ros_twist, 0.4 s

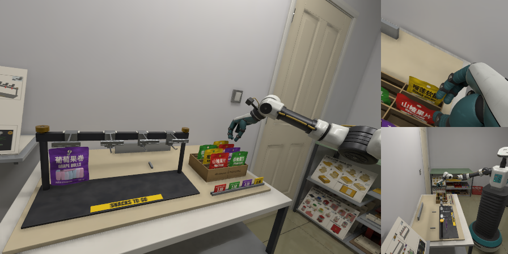R 495 -637 1012, 17 19 -97, 74 -67 0, 18, tips 15 30 124, 24 63 126, 6 64 125, -10 40 66, -22 39 59. Base. Camera 445 200 1230, 30 -92 -24, -93 -34 14

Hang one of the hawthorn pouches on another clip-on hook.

twist: {linear: {x: -0.006, y: -0.004, z: -0.049}, angular: {x: 0.00, y: 0.00, z: 0.00}}
gripper: {position: 0.018}
thumb: {thumb_x: 0.000, thumb_y: 0.000, thumb_z: 0.000}
index: {index_x: 0.000, index_y: 0.000, index_z: 0.000}
middle: {middle_x: 0.000, middle_y: 0.000, middle_z: 0.000}
ring: {ring_x: 0.000, ring_y: 0.000, ring_z: 0.000}
little: {little_x: 0.000, little_y: 0.000, little_z: 0.000}
cmd_vel: {linear: {x: 0.000, y: 0.000}, angular: {z: 0.000}}
